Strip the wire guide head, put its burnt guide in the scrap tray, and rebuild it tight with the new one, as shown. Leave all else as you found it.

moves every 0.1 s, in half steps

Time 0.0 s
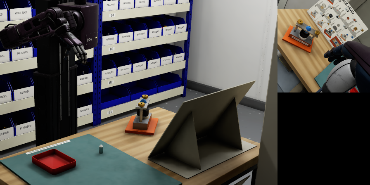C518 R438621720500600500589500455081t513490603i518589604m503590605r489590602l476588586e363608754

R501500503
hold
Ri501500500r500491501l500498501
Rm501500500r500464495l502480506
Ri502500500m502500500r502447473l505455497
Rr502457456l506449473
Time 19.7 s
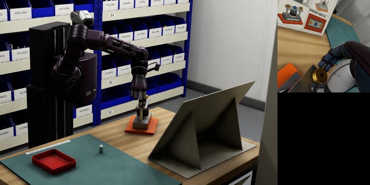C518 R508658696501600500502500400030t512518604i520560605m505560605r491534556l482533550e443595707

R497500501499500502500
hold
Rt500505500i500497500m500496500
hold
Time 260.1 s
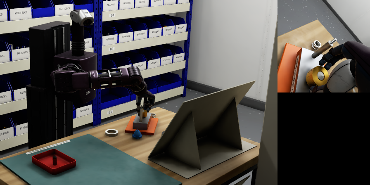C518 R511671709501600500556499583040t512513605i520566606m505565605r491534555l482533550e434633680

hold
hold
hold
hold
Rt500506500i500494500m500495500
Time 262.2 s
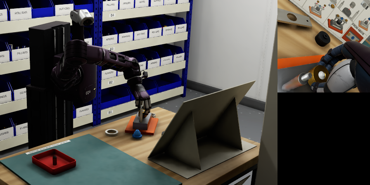C518 R511672709500600500547500412028t513519604i521559605m505560605r492534548l482534544e442607694

R498498499498540499500
hold
Rt503526491r500501499
R499500502500500500500
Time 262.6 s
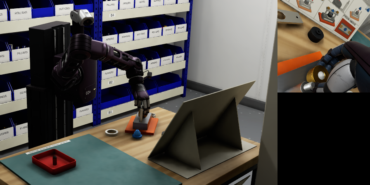C518 R511672709500600500538500407028t514518605i521558605m505559605r492535547l482535543e446603700

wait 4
R499498502500500500500
hold
hold
hold
R499498502500496500500t500516496i498491498m500493498
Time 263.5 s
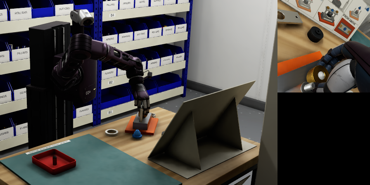C518 R511672709500600500537500407028t514518604i521558605m505559605r492536547l482535543e446603700

R497498501500492500500t500503500i500498500m500499500e492492504
R497498501500484500500t500498500i500502500m500502500
R499498502500468500500t500497500i500504500m500504500
R499500502500434500500t499494500i500506500m500506500r500500501l500500501
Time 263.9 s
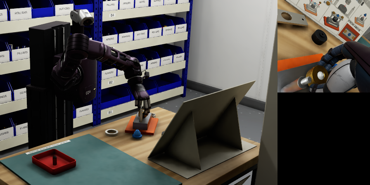C518 R510672709500600500552500415035t514515605i521562605m505562605r492536547l482535543e443602699

R501500504500404500500i499505500r500498503l501498502e428570425
R500498506500388500500t499498500r500499505l500498504e422610411
R499498502500388500500t499501500r500499503l500499503
R500500500501390498500r500500502l500500502
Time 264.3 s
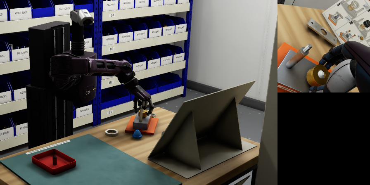C518 R510672709499600500597501475041t513512605i520566606m505566605r492534551l482533546e430619684

R501498504501388498500r500500502l500500501e463566471
R501498503501390498500l500500501
R502498501501394498500r500500502l500500501
R501498503501392498500r500500502l501500501
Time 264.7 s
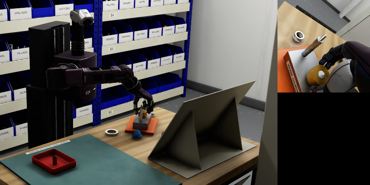C518 R510672709500600499587501550041t513513605i520566605m505566605r492534554l482533548e427630680

R501498504502390501500l501500501
R501498504503418499500r500500502l500500501
R501498503503462499500l500500502
hold
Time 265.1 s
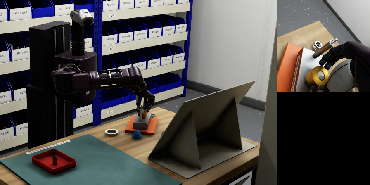C518 R510671709500600501555499584041t513513605i520566605m505566605r492534556l482533549e435634680

hold
Rt500503500i500498500m500498500
Rt500506500i500495500m500495500
R499500502498502499500i500495500
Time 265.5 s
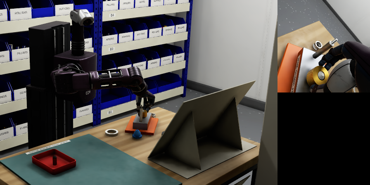C518 R510671709500600500555500583034t513516605i520563606m505563605r492534556l482533550e435634680

R499500502498506499500t500505500i500494500m500495500
R499500502500516500500t500500499i500494500m500495500e487492500
R501500503500528500500t500501500i500499500m501500500
R499500502500560500500t501512498i499496499m500496499r500500499l500500499
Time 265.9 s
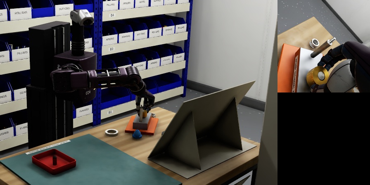C518 R511672709500600500567500574032t512516605i520560606m505561605r492534556l482533550e433632680

R500500500500590500500t502523494i499491497m500492497r500500497l500500498
R499498502501588498500t503527492i499488497m499489496l501500498
R501496504501570498500t504527491i498485496m499488495l501500498e477476505
R501496503500560500500t505526491r500500498l501500498
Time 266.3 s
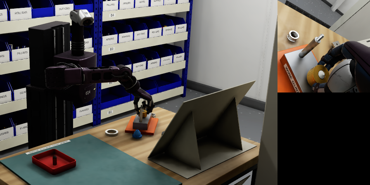C518 R510672709500600500597500525028t511519604i520560605m505560605r492534553l483533548e426629680

R501496503500558500500t505523492i498487496m500490496r500500498
R501496503500556500500t505525491i498486496m500490496r500500498l500500498
R501496503501556498500t504522493i499488497m500491497r500500498l500500498
R499496502500558500500t505525492i498486496m500490497r500500498e515472511
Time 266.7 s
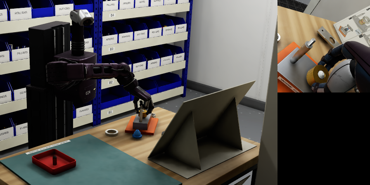C518 R510672709501600500599499485028t512519604i520560605m505559605r492534550l482533545e426625681

R499496502500556500500t505526491m500489496r500500498l500500498
R501496503500556500500t504524493i498487497m500490497r500500498l500501498
R501496503500558500500t503520494i499489497m500493497
R501496503500558500500t504523493i499488497m500491497r499501499e537468521
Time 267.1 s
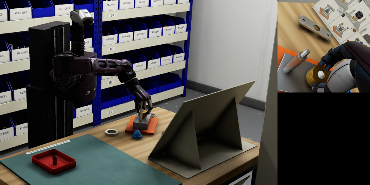C518 R510672709500600500585500447028t512519604i520560605m505559605r492534548l482534543e432619685

R501498503500556500500t504526492i498486497m500490497l500501500e537458529
R499498502500556500500t505527491i498486496m499489496e539446540
R499496502500558500500r500501499e540440549
R499496502499558502500t507527491l500501499e542440556
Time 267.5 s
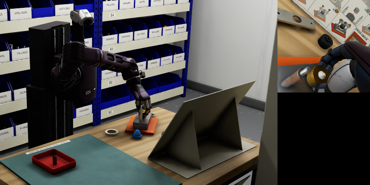C518 R510672709501600500557500418028t509519604i521559605m505559605r491535548l482535543e440609692

R499498502500554500500e540446558
R498496499500536500500
R499498502500498500500t511527491r500501500e497502497
hold
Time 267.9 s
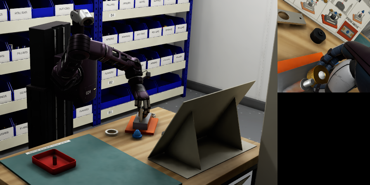C518 R510672709501600500545500411028t509519604i521559605m504559605r492536547l482536542e445603699

hold
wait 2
Rt510525492i497488497m500491497
Rt505512498i499494499m500496499
Rt500499500i500501500m500501500
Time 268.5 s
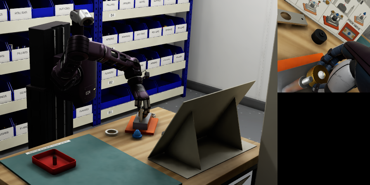C518 R510672709501600500546500411029t510518604i521559605m504560605r492536547l482536542e444603698

Rt500497500i500502500m500502500
Rt501496500i500504500m500504500
Rt502488500i500513500m500513500r500500501l500499501
Rt502479499i500521499m500521500r500500503l500498504
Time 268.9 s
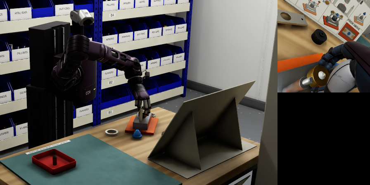C518 R510672709501600500546500411047t511510605i521569606m504569605r492536548l482535543e444603698

Rt502483500i499517500m501516500r500499503l500499503
Rt501491500r500498505l501499505
Rt501498500i499502500r500499503l500500503
Rr500500503
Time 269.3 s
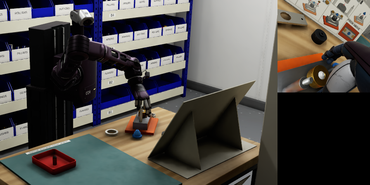C518 R510672709501600500546500411072t512497604i520582605m505581605r492535553l481534548e444603698

Rr500500502l500500501
R499498502
R499476502500492500500
R499446502499480502500r500500501l500500501
R496418501499470502500
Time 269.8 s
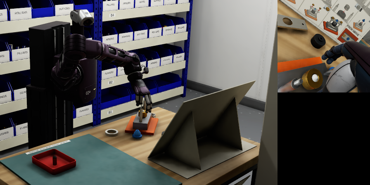C518 R510665709500600500554500416072t512496604i520582605m505581605r492534555l482534549e441603698

R489402496500462500500r500499501
R465422478500458500500l501499501e412512473
R437462456500458500500e391544453
R418502443500458500500e384584438
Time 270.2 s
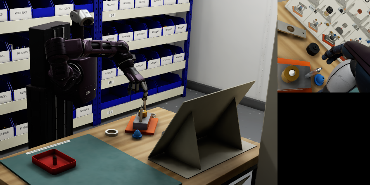C518 R501652703500600500576500435072t512496604i520582605m505581605r492533556l482533550e424606692

R413528439500456500500e389626434
R416546442499456502500e403652444
R421554446497458501500e410652468
R435564455497458501500e424636487
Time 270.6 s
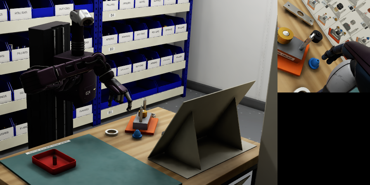C518 R484662690501600500592499461072t512496604i520582605m505581605r492533556l482533550e403634680

R453574470499458502500
R474578483499466502500
R491568495500478500500
R497544501500488500500
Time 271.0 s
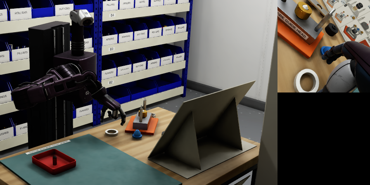C518 R479677687500600500598500482072t512496604i520582605m505581605r492533556l482533550e393651681

hold
hold
R502500501
Rt500503500i500498500m500497500
R502516501t500506500i500495500m500495500
